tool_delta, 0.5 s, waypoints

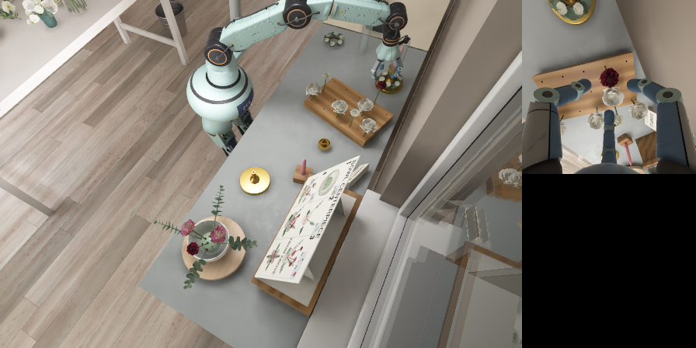R 452 990 1039, 8 100 -4, 2 -5 -100, 60, tips 0 -38 146, 33 19 147, -33 19 146. Base. Camera 1236, -6 87 50, 100 7 0

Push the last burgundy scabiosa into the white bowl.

R496502561499499500501t500500500i500500500m500500500
